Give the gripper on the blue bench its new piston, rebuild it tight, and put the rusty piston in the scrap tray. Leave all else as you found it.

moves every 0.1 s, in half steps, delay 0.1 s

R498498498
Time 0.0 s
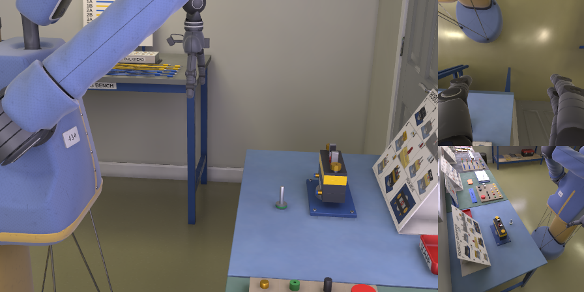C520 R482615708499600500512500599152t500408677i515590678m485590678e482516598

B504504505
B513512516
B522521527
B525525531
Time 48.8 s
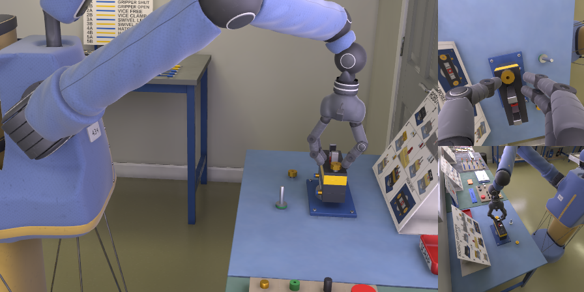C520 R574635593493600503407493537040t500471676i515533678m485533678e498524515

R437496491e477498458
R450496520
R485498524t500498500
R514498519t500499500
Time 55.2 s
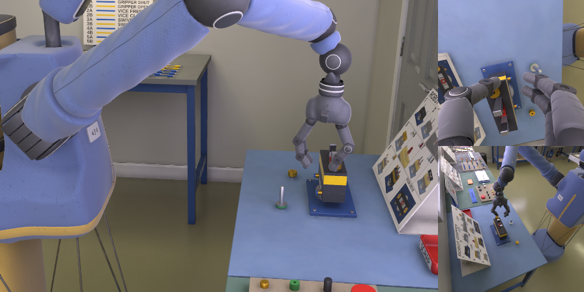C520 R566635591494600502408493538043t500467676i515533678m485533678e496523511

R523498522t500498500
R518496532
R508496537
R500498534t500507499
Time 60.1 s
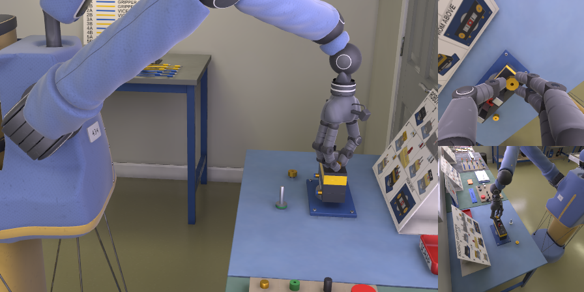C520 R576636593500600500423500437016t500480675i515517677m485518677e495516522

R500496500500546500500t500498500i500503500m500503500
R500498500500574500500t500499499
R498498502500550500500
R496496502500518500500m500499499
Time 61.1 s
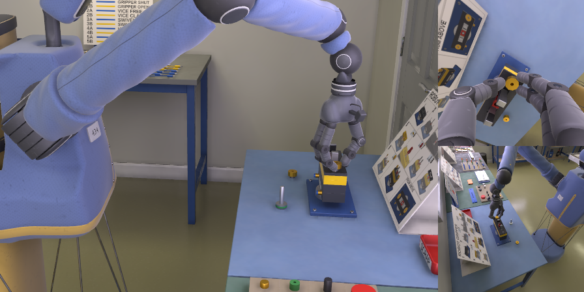C520 R576635593500600500406500465021t500477675i515520677m485521677e498522517

R496498504
hold
hold
R498498502500542500500
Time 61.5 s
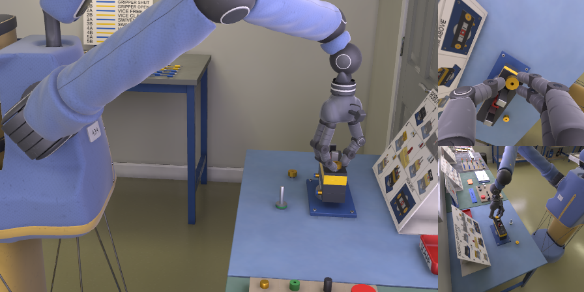C520 R576636593500600500406500465021t500477675i515521677m485521677e498522518

R498498500500584500500i500499499
R500498498500602500500e516532484
R498498500500602500500t500497502i500502501m500502501
R496498502500582500500t500499501i500501501m500500501e508514497
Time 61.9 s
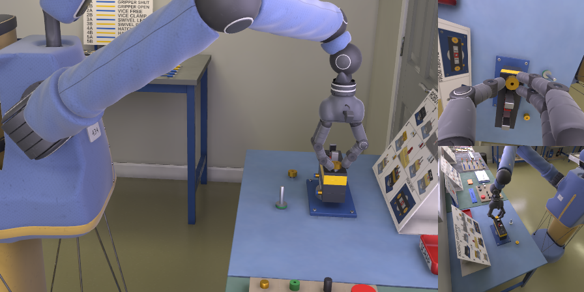C520 R576636593500600500403500523021t500477675i515520676m485522677e501528514

R498496502500552500500t500506498i500495499m500495498e497492508
R498494502500500500500t500512496i500491497m500491497e492478517
R498496502500444500500t500514495i500489496m500489496e492476519
R498498504500408500500i500489496
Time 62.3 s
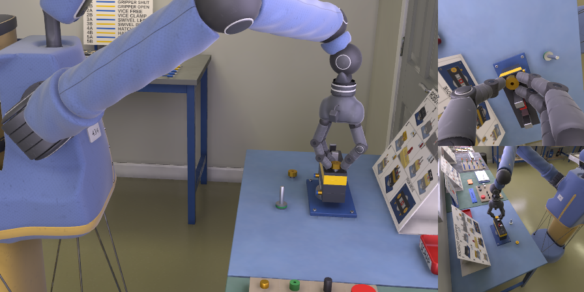C520 R576636593500600500412500548017t500479675i515519677m485519676e499525515

R498496504500398498500t500513496i500489497m500491498
R496496504500398498500e490474521
R496496504500398500500m500490497
R496498504500404500500t500510496i500492497m500493497
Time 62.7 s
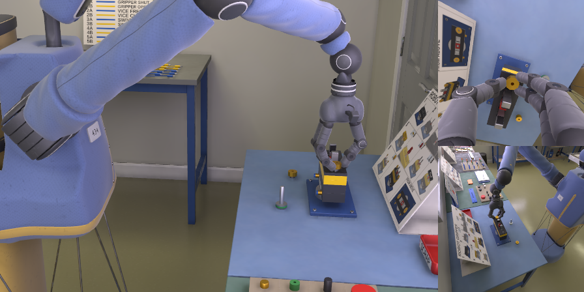C520 R576635593500600500405500470016t500480675i515518677m485518677e496518521

R498498502500426498500t500503499i500497499m500498499e499496506
R498498502500462498500t500500499i500500499m500501500e513522486
R498498502500524500500t500499500i500501500m500502500e523544473
R500498500500574500500t500498500i500502500m500502500
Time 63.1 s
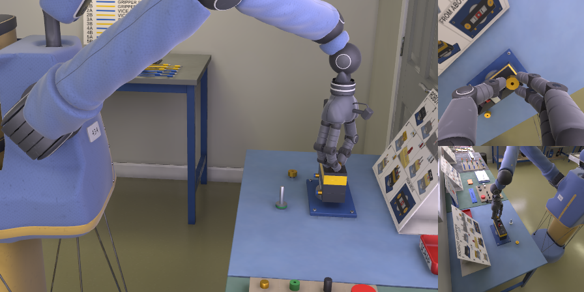C520 R575635593500600500426500433017t500479675i515520677m485519677e496518520

R500498500500598500500
R498496500500602500500
R496498500500604500500e517532486
R496498500500604500500
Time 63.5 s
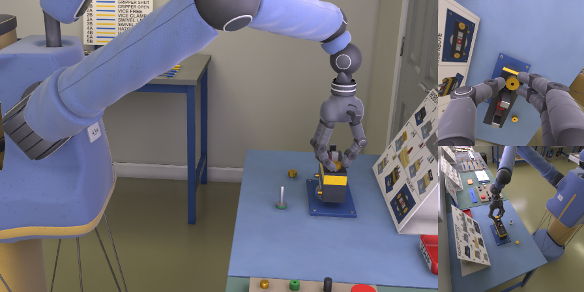C520 R576635593500600501401500490022t500477675i515521677m485521677e500526515

R498498500500588500500m500501500e510516497
R498498500500560502500t500507498i500495499m500496499e501494508
R496496504500512502500t500513496i500490497m500491497e489468523
R498496504498454500500t500514495i500489496m500489497
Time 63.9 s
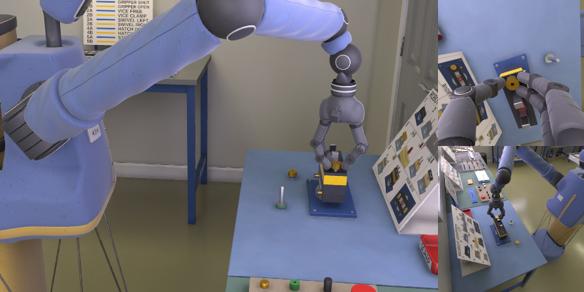C520 R576636593500600501413500550020t500478675i515521677m485521677e501528514

R498496504500414498500t500514495i500489496m500490497e487468524
R498496504500398498500i500490497
R496496504500396500500
R496496504500398500500i500489497m500490497e490476521
